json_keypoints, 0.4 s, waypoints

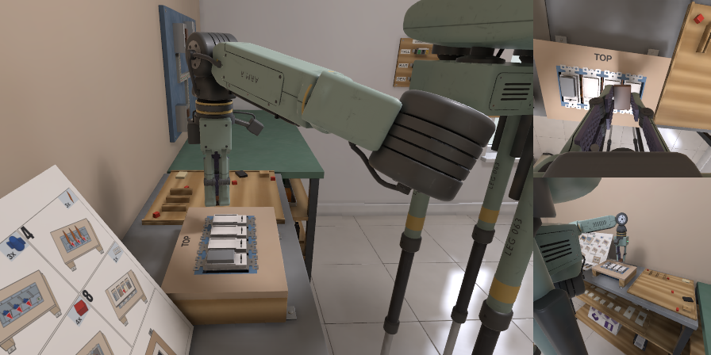R 649 -35 142, 1 -1 -100, -6 -100 0, 27. Base. Camera 700 553 405, -23 -90 -37, -97 23 2
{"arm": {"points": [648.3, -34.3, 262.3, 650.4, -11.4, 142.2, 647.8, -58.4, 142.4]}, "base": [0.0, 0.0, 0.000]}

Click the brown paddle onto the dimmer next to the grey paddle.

{"arm": {"points": [647.9, 32.8, 242.1, 651.7, 53.0, 122.2, 644.5, 13.4, 122.1]}, "base": [0.0, 0.1, 0.000]}
